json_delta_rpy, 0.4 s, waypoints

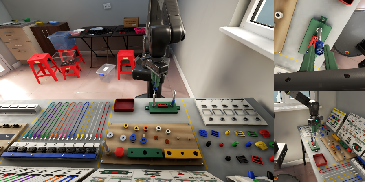R 438 115 950, 0 0 -100, -68 -73 0, 18. Base. Camera 929 207 1318, -71 -28 -64, -33 94 -5

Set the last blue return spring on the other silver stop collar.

{"arm": {"position": {"x": 0.4, "y": -0.7, "z": -59.6}, "grip": 0.00}, "base": {"forward": 0.1, "left": 0.0, "turn_left": 0.0}}
